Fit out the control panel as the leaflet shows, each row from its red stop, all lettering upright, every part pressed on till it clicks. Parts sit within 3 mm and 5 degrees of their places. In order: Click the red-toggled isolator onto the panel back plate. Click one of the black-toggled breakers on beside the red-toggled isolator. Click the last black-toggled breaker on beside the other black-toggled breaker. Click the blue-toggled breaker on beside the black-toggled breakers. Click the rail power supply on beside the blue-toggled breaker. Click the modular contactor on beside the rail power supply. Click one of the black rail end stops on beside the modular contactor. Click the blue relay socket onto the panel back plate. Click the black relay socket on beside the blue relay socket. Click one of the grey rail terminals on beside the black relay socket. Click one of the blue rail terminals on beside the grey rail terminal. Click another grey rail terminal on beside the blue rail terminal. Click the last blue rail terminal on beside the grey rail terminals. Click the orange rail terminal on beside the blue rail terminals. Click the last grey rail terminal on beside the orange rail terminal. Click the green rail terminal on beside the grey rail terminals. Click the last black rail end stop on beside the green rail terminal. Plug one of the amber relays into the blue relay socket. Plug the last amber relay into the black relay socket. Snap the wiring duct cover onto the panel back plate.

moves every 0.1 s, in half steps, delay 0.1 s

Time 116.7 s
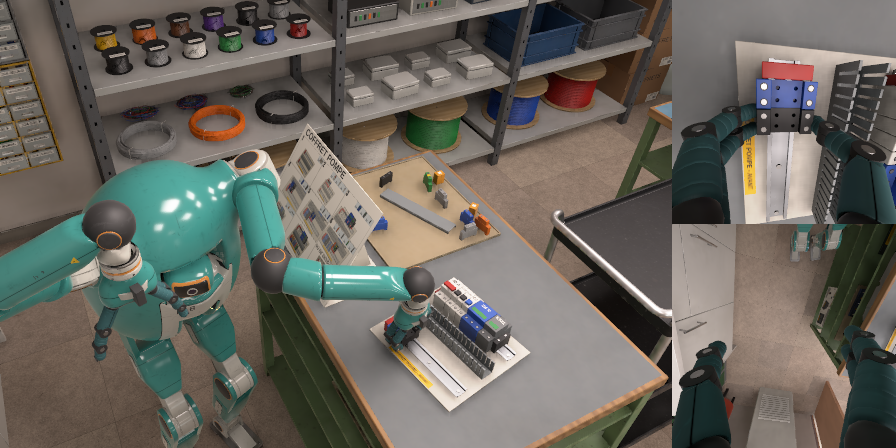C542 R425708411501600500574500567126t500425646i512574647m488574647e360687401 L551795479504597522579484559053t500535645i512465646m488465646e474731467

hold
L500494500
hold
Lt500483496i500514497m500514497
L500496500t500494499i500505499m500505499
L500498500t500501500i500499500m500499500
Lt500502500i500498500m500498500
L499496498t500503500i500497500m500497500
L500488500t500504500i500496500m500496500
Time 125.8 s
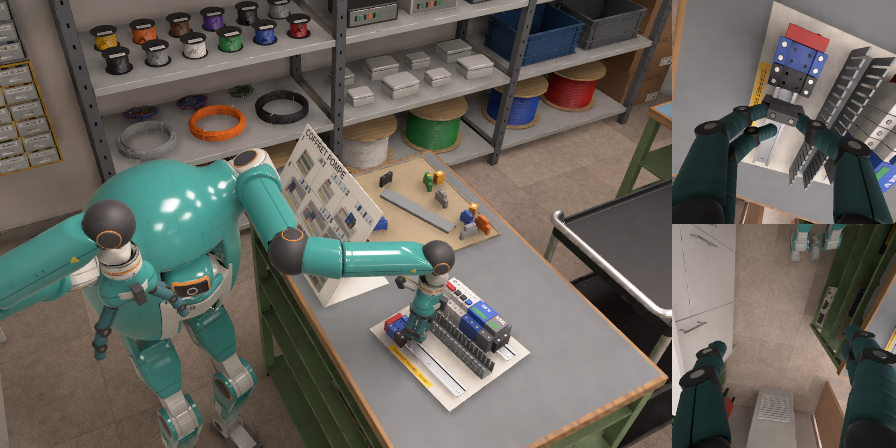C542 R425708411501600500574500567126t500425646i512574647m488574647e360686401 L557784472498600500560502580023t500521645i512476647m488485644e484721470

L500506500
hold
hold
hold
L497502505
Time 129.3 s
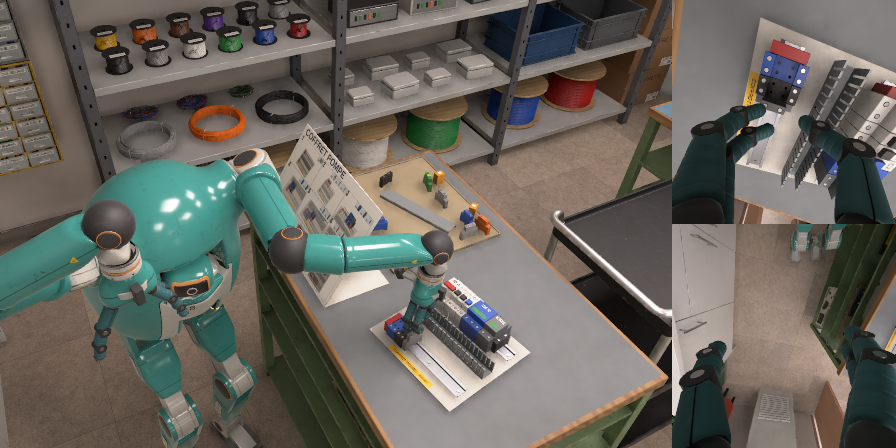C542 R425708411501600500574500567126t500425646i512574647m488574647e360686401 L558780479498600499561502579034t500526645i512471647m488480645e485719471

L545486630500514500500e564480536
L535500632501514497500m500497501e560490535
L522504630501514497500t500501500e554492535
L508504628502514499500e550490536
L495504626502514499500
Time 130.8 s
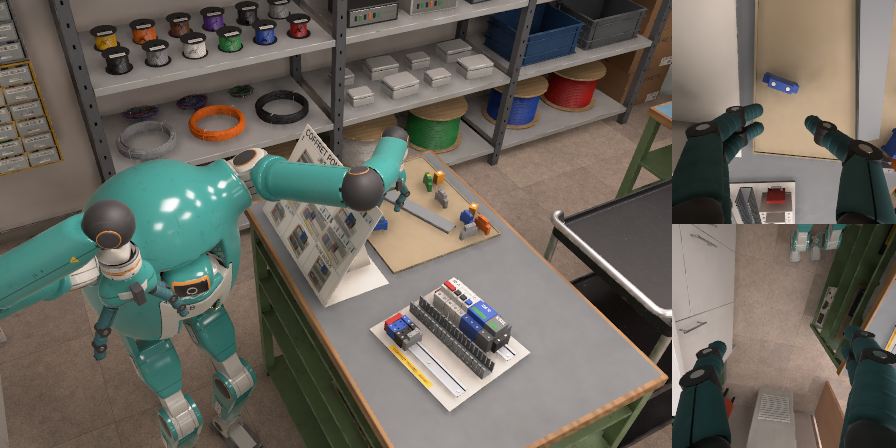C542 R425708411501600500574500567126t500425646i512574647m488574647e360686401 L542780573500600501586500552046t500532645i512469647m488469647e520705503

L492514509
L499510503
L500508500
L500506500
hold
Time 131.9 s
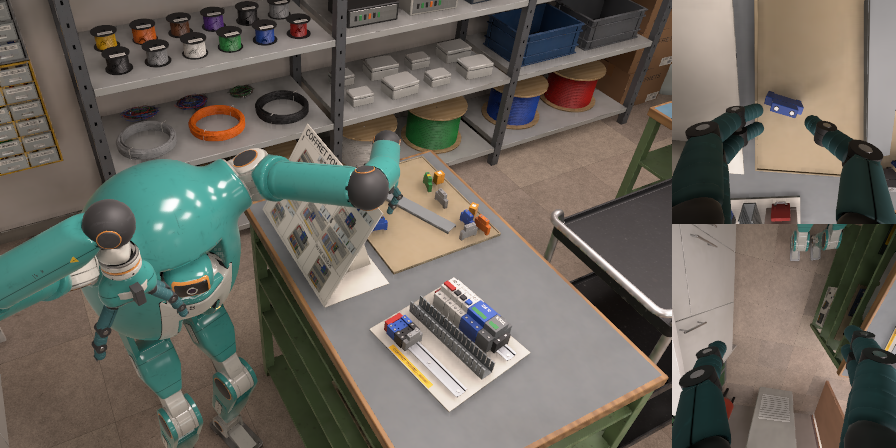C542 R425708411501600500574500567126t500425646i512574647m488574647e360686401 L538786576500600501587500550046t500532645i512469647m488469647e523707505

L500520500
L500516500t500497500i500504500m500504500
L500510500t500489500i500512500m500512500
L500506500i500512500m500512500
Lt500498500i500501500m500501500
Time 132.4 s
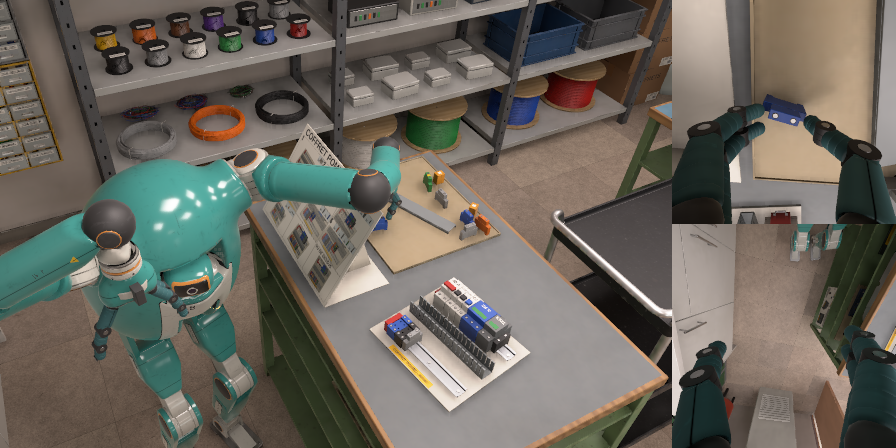C542 R425708411501600500574500567126t500425646i512574647m488574647e360686401 L538791576500600501587500550043t500531645i512471647m488471647e524710506

Lt500497499i500503499m500502499
Lt500493498i500506498m500504498
Lt500490497i500509498m500508498
Lm500506498
Lt500491498i500510498m500505499
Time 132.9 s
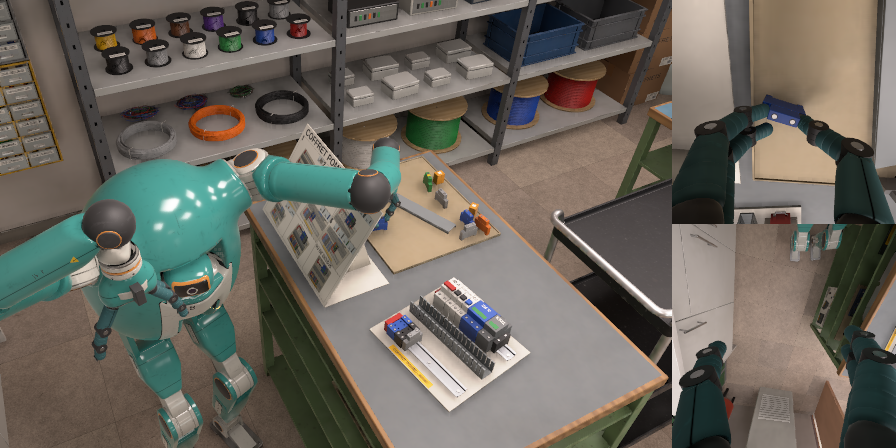C542 R425708411501600500574500567126t500425646i512574647m488574647e360686401 L539791576500600501587500550026t500522645i512477647m488482645e524710506

Li500511497
Li500512497
Li500513497m500502500
L501492497t500491498m500502500
L504480494
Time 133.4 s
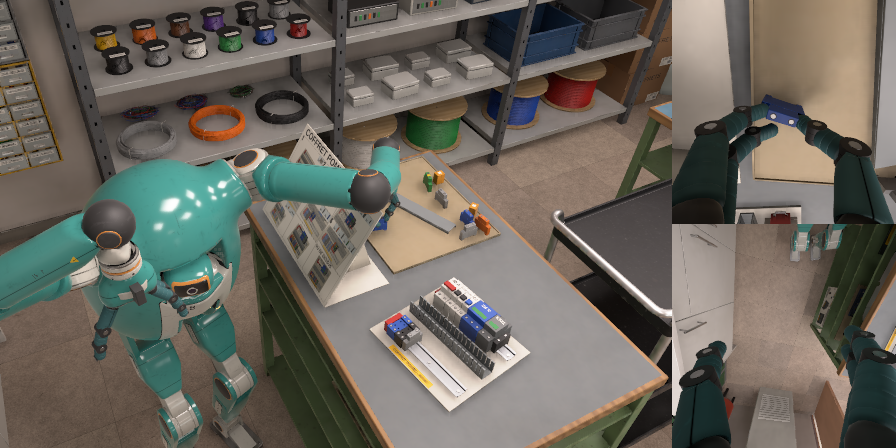C542 R425708411501600500574500567126t500425646i512574647m488574647e360686401 L539791576500600501587500550023t500521645i512476647m488487644e524710506

L522464472500498500500
L541454444500494500500t500491497i500514496m500501500
L557458416501490502500
L563466397501488502500
L562472389500488500500
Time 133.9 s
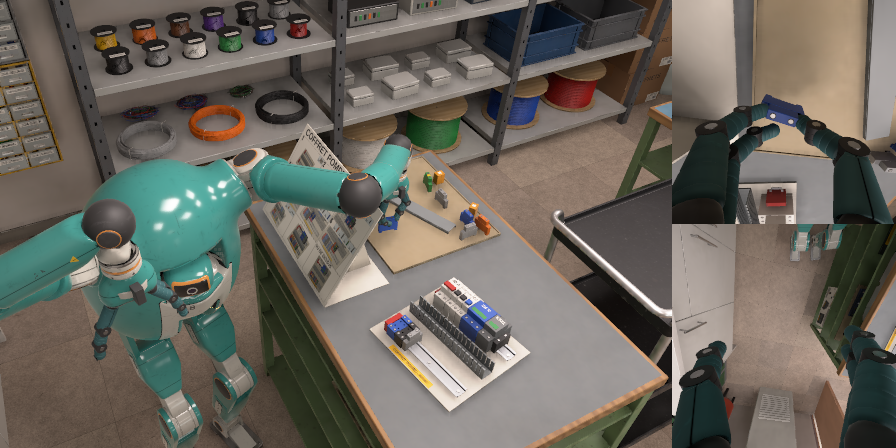C542 R425708411501600500574500567126t500425646i512574647m488574647e360686401 L547782565499600501584500554022t500521645i512476647m488488644e517708498

L555476387499486498500
L548478383498486501500
L539478382498486501500e459500465
L530478381497486499500
L522476381497486499500
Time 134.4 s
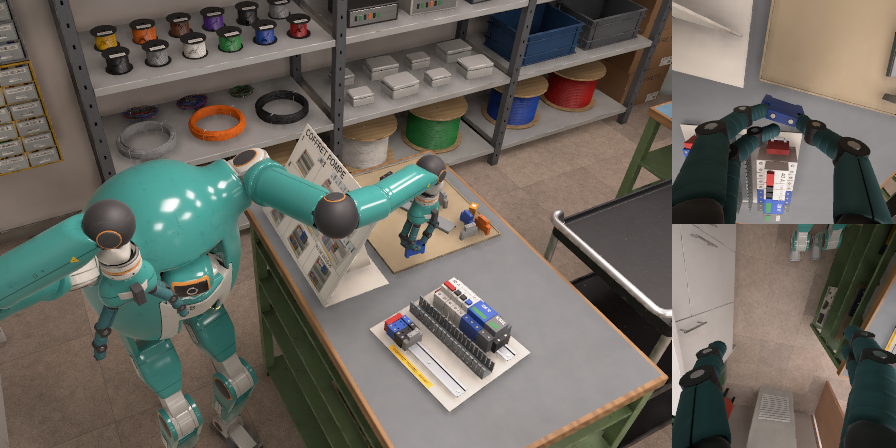C542 R425708411501600500574500567126t500425646i512574647m488574647e360686401 L561776537499600501578500563021t500521645i512476647m488489644e505709485

L513474380498488501500
L506478378500488500500
L497478375500486500500
L488480373498486501500
L481492373497486499500
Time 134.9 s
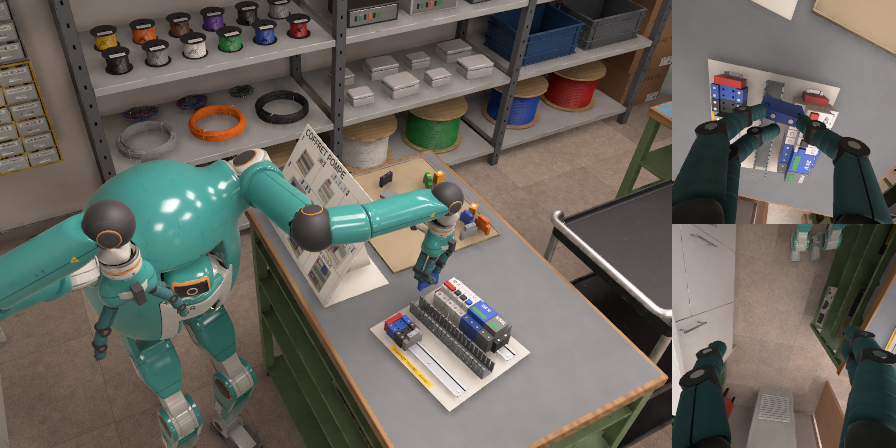C542 R425708411501600500574500567126t500425646i512574647m488574647e360687401 L565769500499600501569500573021t500521645i512476647m488489644e494711477

L477512379497488499500
L476542403498490501500e469524483
L480566433498492501500
L488568464
L495556485
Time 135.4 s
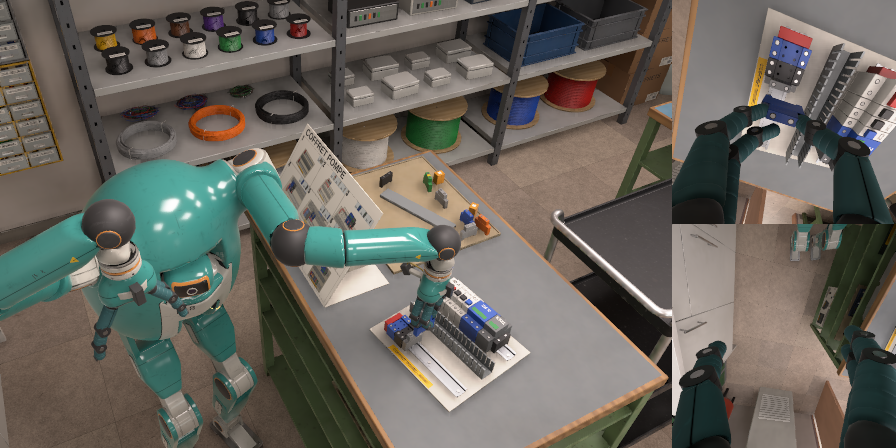C542 R425708411501600500574500567126t500425646i512574647m488574647e360686401 L560774473500600500561500579021t500521645i512476647m488489644e485717471

L499532496
L500518500
L500510500
L500508500
L500506500
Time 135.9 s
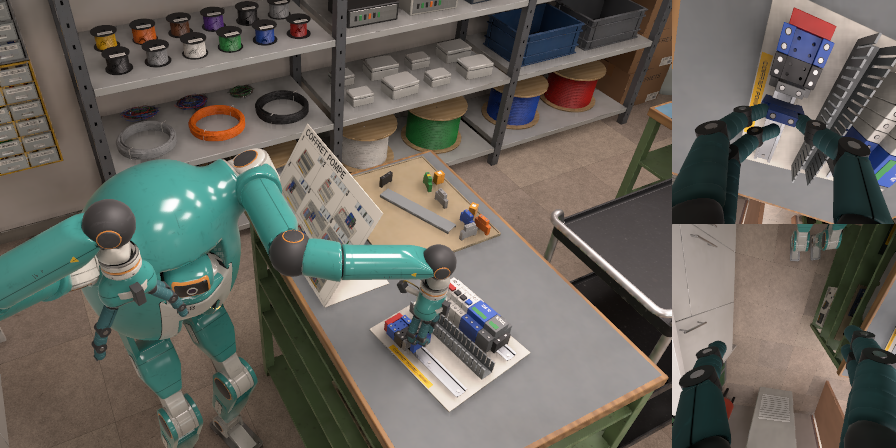C542 R425708411501600500574500567126t500425646i512574647m488574647e360686401 L559785470500600500560500580021t500521645i512476647m488489644e484722471

hold
hold
hold
L497500505501500502500
L495504510
L494508513
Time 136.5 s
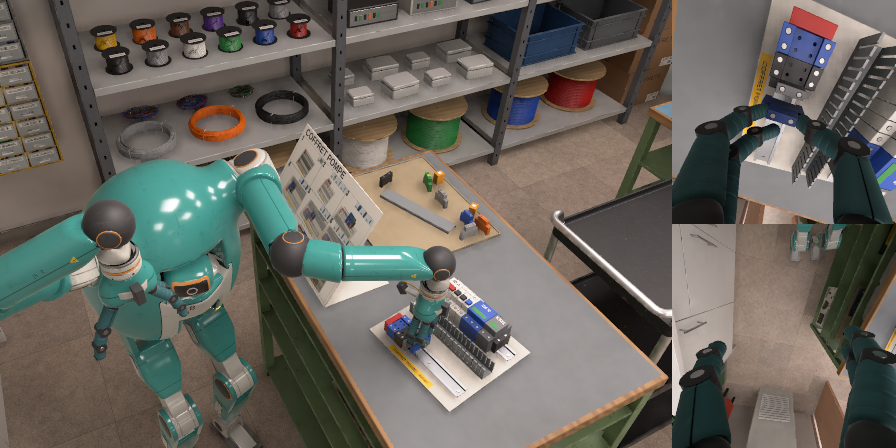C542 R425708411501600500574500567126t500425646i512574647m488574647e360686401 L559786470500600500561500580021t500521645i512476647m488489644e484723470

L491512511501498502500
L494514508
L499514504
L501514502
L498514501
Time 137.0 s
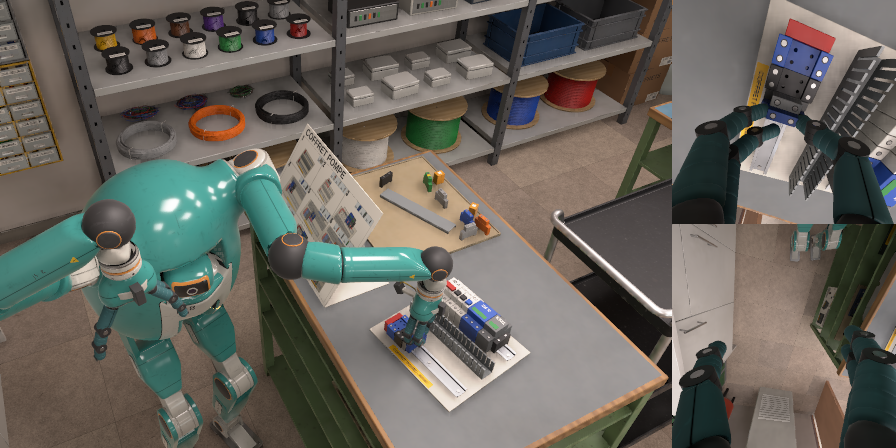C542 R425708411501600500574500567126t500425646i512574647m488574647e360686401 L557789473498600500560501580021t500521645i512476647m488489644e484724470

L498514501
L500516500
L500516500
L500518500
hold
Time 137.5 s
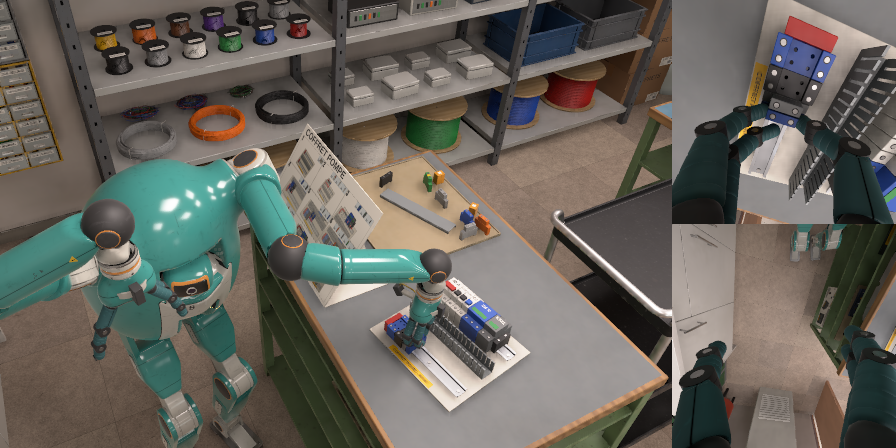C542 R424708411501600500574500567126t500425646i512574647m488574647e360686401 L557790473499600500560501580021t500520645i512476647m488489644e484725470

L500514500
L500508500t500491497i500513497
L500502500
L500496500
L500492500
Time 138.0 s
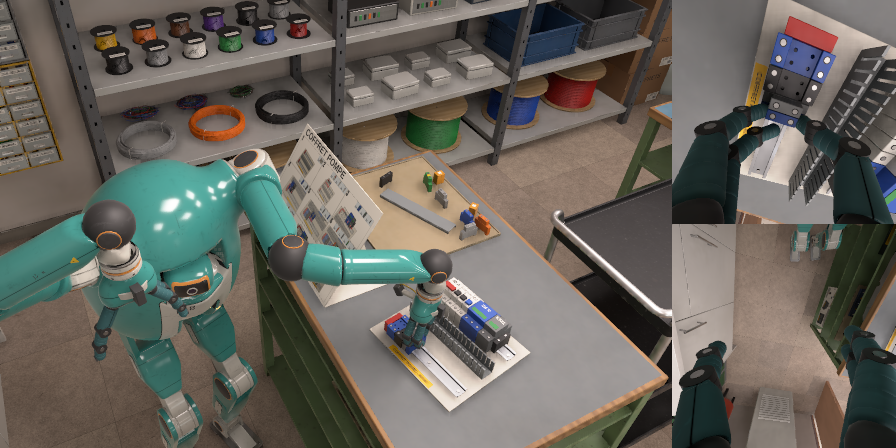C542 R425708411501600500574500567126t500425646i512574647m488574647e360687401 L557790473498600500560501580021t500520645i512476647m488489644e484725470

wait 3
Lt500495499i500507499
L500498500t500499500i500500499
Lt500501500i500499500m500498500
L500496500t500503499i500497499m500497500
L500490500t500504499i500497499m500495500
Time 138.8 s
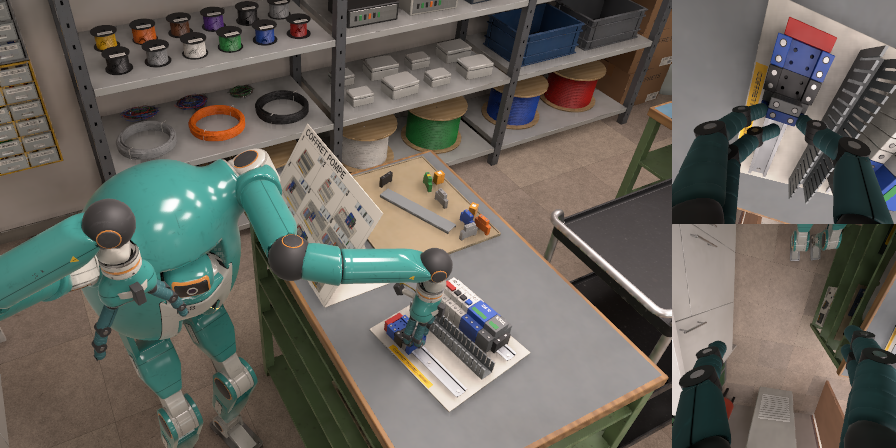C542 R425708411501600500574500567126t500425646i512574647m488574647e360686401 L557790473498600500560501580023t500521646i512474648m488488644e483725470

L502482506t500508500i500493499m500487501
L512468530t500508501i500495500m500485502
L522458560i500498500m500487502
L531460587e536466520
L535470606
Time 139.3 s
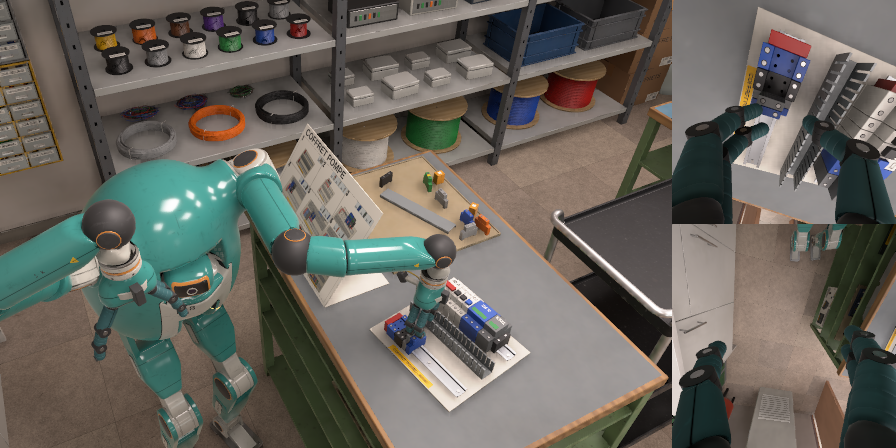C542 R425708411501600500574500567126t500425646i512574647m488574647e360686401 L560783479498600500560501580042t500530646i512468647m488474646e486721471

L534476617m500498500
L529480619
L522480619
L517480621
L511482623
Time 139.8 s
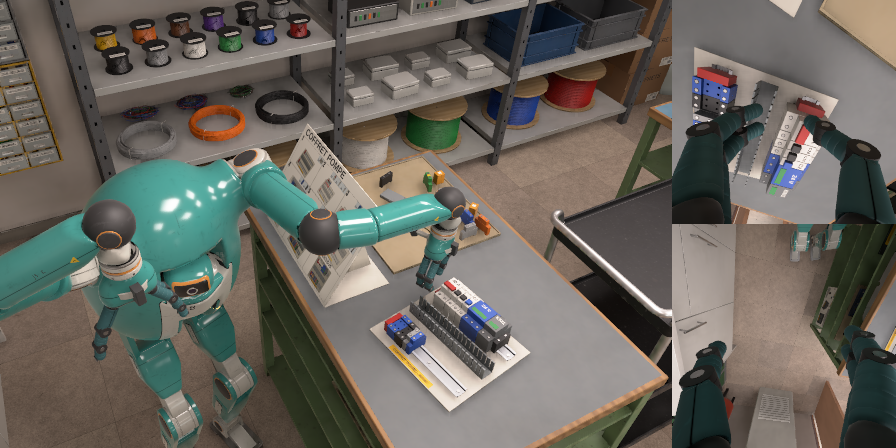C542 R425708411501600500574500567126t500425646i512574647m488574647e360686401 L568776510498600500560501580045t500531646i512469647m488470646e500714480

L508482620
L503486611e545478546
L499492599
L496500577
L495506556
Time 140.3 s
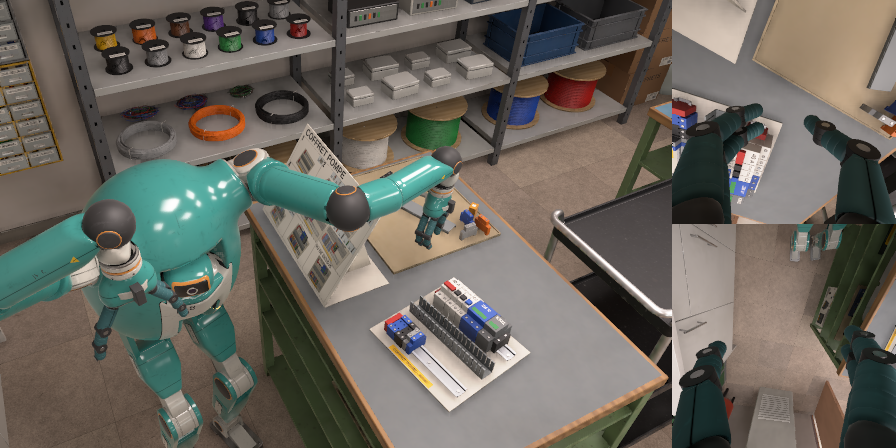C542 R425708411501600500574500567126t500425646i512574647m488574647e360686401 L569771541498600500560502580045t500531646i512469647m488470646e513709492

L497508530
L500508513
hold
hold
L499500498
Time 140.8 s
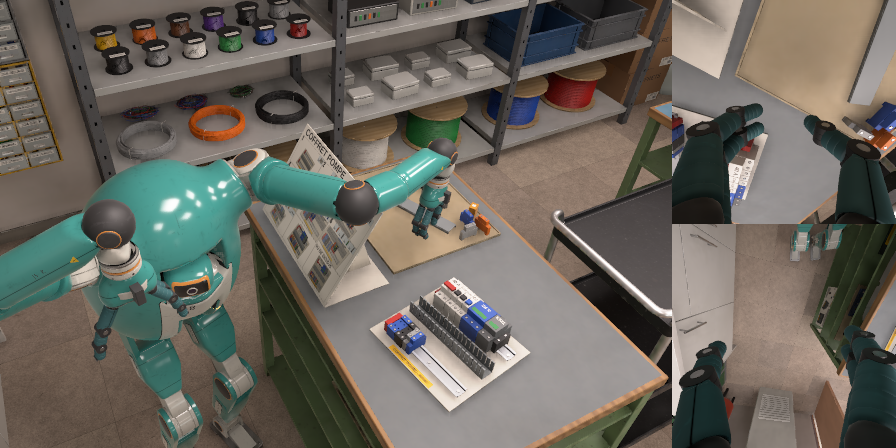C542 R425708411501600500574500567126t500425646i512574647m488574647e360686401 L568773550498600500560501580045t500531646i512469647m488470646e517710496

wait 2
L500500500
B501500495
B502499482
B504499464
B506499449
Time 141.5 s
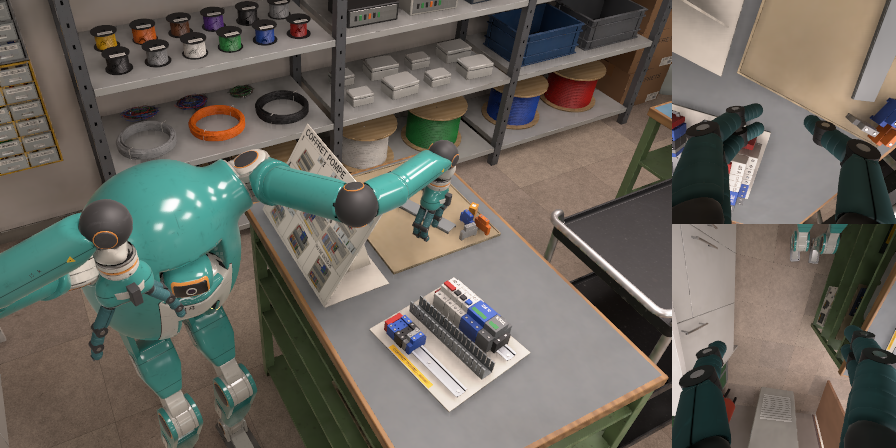C542 R423708411501600499576500565126t500425646i512574647m488574647e357686402 L569773546498600500562501579045t500531646i512469647m488470646e516710493

B508498441
B508498440
B507498447
B505499460
B502499477
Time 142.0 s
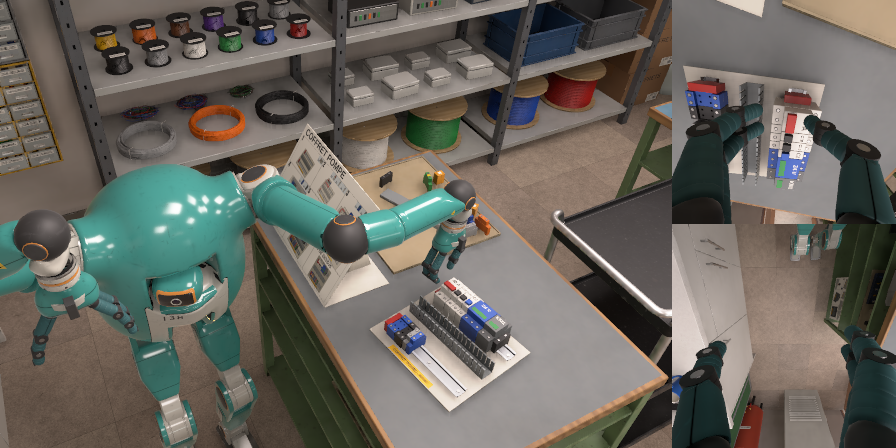C542 R402708405501600500587500548126t500425646i512574647m488574647e336686410 L572773507498600501577501564045t500531646i512469647m488470646e510710467

hold
hold
hold
hold
hold
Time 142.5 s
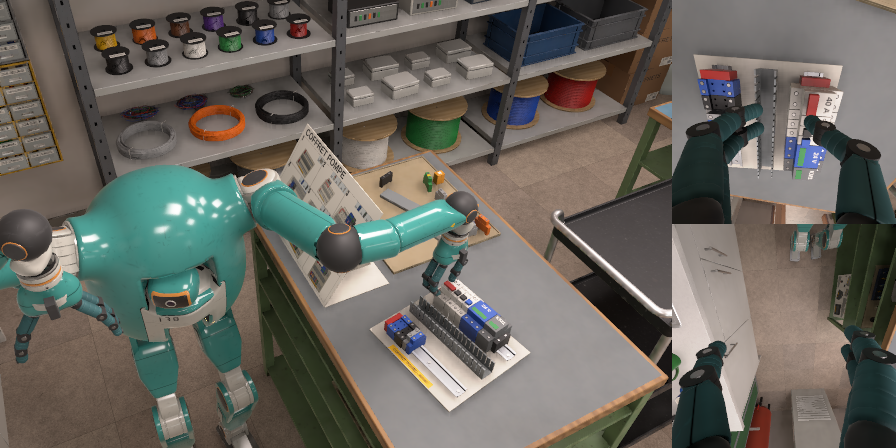C542 R397708405501600499589500545126t500425646i512574647m488574647e332686412 L572773500498600501579501561045t500531646i512469647m488470646e508710462

hold
hold
L506502511t500501500m500499500
L511504526497498499500
L524506555492498496500
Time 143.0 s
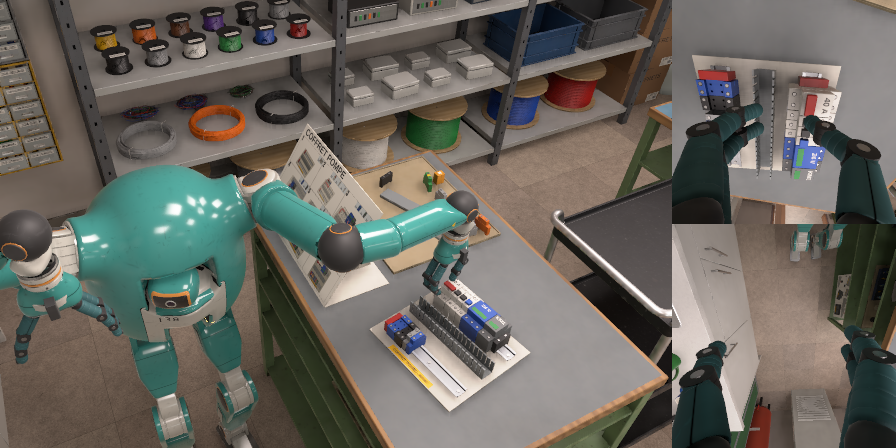C542 R397708405501600500589500545126t500425646i512574647m488574647e332686412 L572773502498600501579501561045t500531646i512469647m488469646e509710462

L538510584490496495500
L548514608489494493500
L551514618487494494500
L553514622487496494500
L555514623487496492500
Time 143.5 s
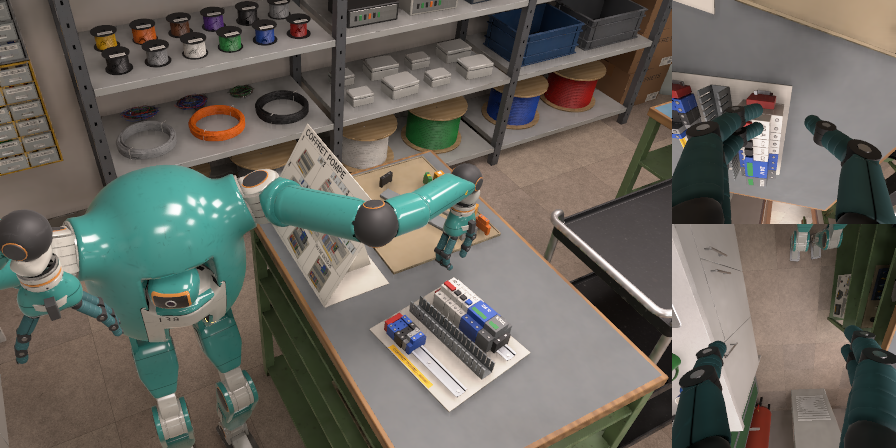C542 R397708405501600500589500545126t500425646i512574647m488574647e332686412 L582776524502600492577504564046t500532646i512469647m488469646e526709479

L553516623487494492500
L553516622487494492500
L550514614489494491500
L547514605491494490500
L538516582493496492500
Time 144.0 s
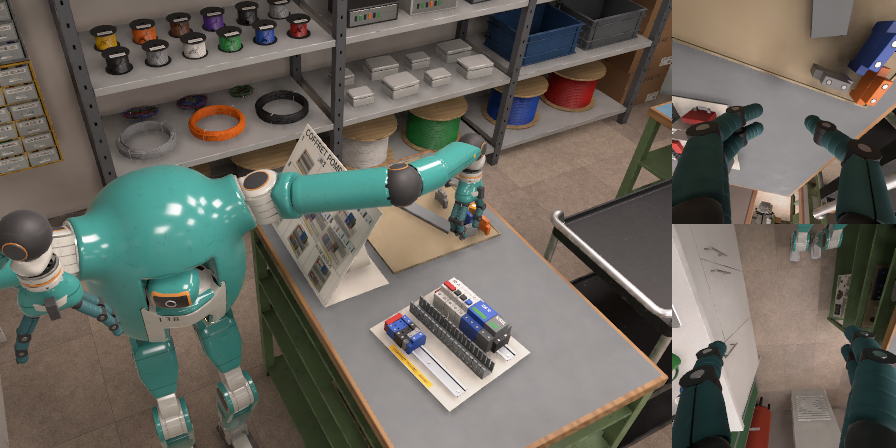C542 R397708405501600500589500545126t500425646i512574647m488574647e332686412 L598780560510597479574507567046t500532646i512469647m488469646e542711514

L526516559494496496500
L515512533497498497500
L509508516
L504508505
L500508500
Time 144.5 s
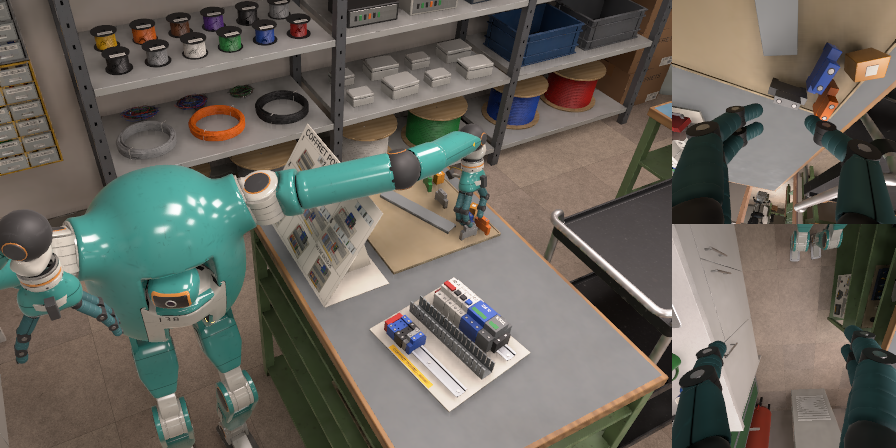C542 R397708405501600500589500545126t500425646i512574647m488574647e332686412 L603784572513596476573507568046t500532646i512469647m488469646e543715533

L500506500
hold
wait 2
L500506500
L500514500
L500520500500502500500
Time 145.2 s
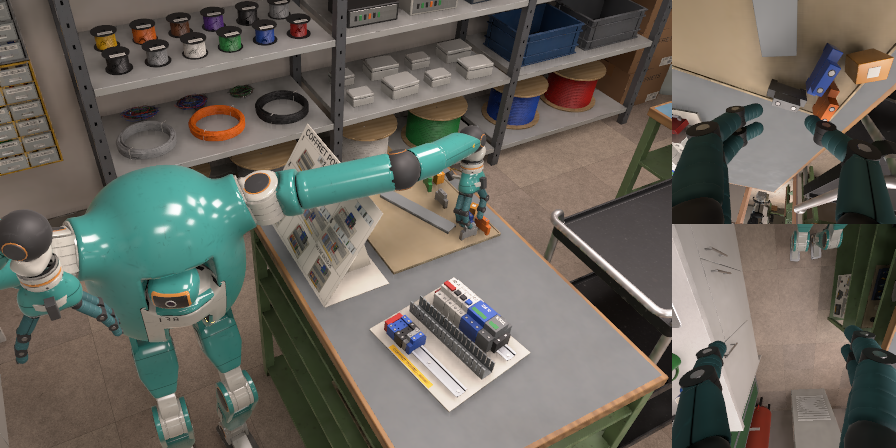C542 R397708405501600499589500545126t500425646i512574647m488574647e332686412 L603785572514596476573507568046t500532646i512469647m488469646e543716533

L500520500
L500520500
L500516500t500495500i500505500m500504500
L500510500t500488500i500513500m500512500
L500506500t500488500
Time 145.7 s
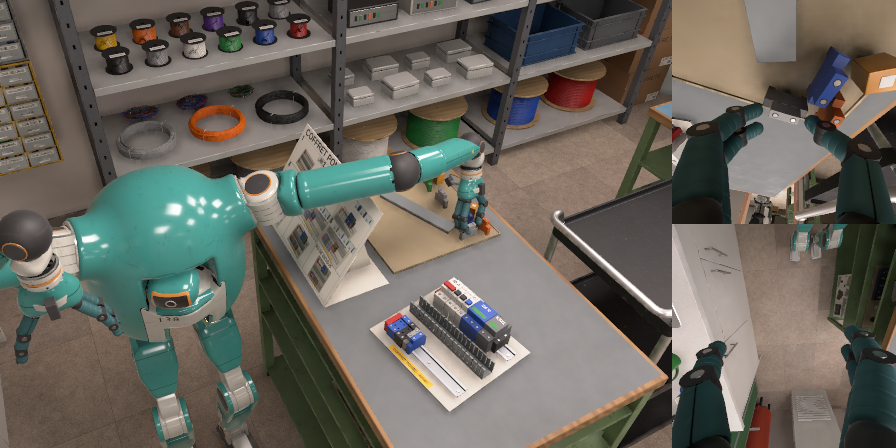C542 R397708405501600499589500545126t500425646i512574647m488574647e332686412 L603790572513596476573507568045t500531646i512470647m488469646e544717534

Lt500498499i500502499m500501500
Lt500495498i500504498m500500499
Lt500493497i500506498m500500499
Lm500503499
Lt500492497i500508498m500503499
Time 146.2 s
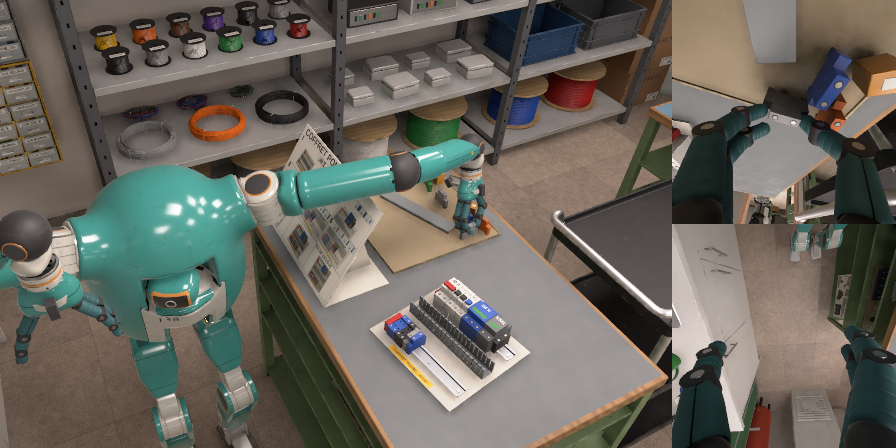C542 R397708405500600500589500545126t500425646i512574647m488574647e332686412 L603791572513596475573507568033t500525646i512474647m488477646e544718535

Lt500491497m500503499
Lt500491497i500510497
Lt500490497m500503499
L500500500m500502500
L500492500
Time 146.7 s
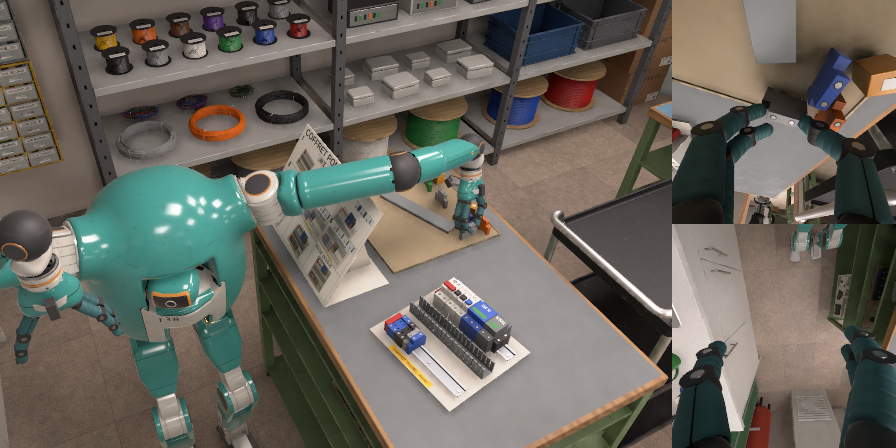C542 R397708405501600500589500545126t500425646i512574647m488574647e332686412 L603791572513596476573507568030t500524645i512473647m488481645e544718535

L498480494
L491458478t500491498i500511498m500502500
L481440456498498501500
L469440426498496501500
L460450404500496500500t500490497i500513497m500502500
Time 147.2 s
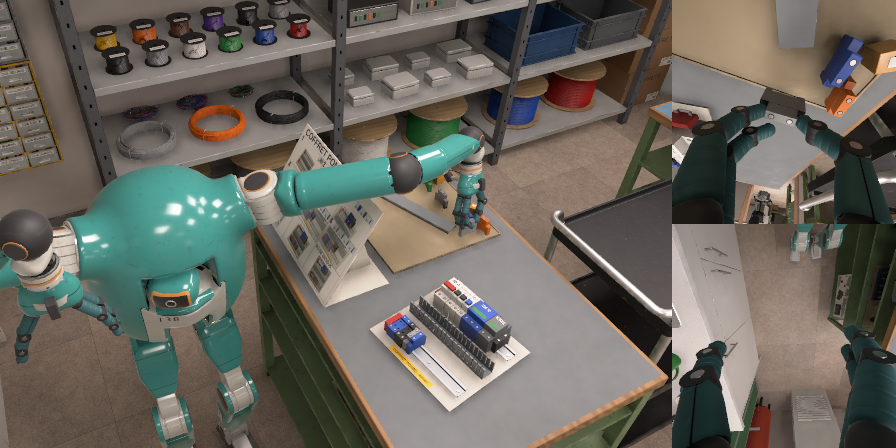C542 R397708405500600499589500545126t500425646i512574647m488574647e332686412 L600781565513596475572508569026t500522645i512474647m488483645e543713527

L455460390500496500500
L452468387500496500500
L452474387499496503500
L452476385499496503500
L452476385499496503500
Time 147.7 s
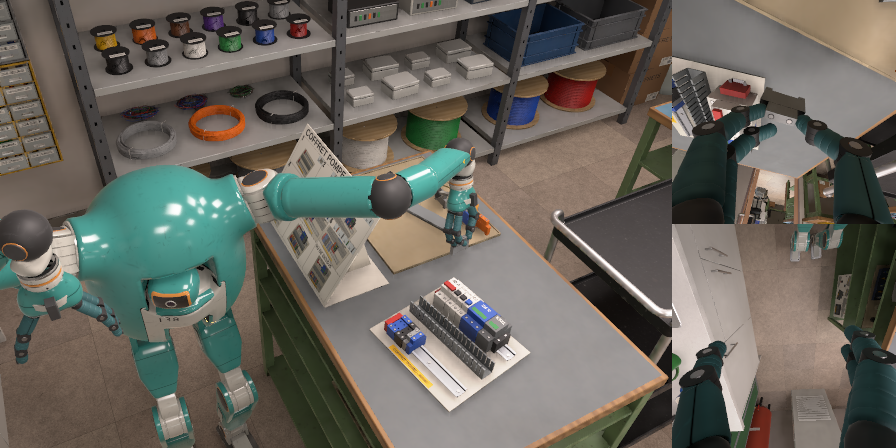C542 R397708405500600499589500545126t500425646i512574647m488574647e332686412 L588771535516596476569507572025t500522645i512474647m488485645e533704495

L452474385499496503500
L452474387501496502500
L452474387501496502500
L452474387499496503500
L452476387498496501500
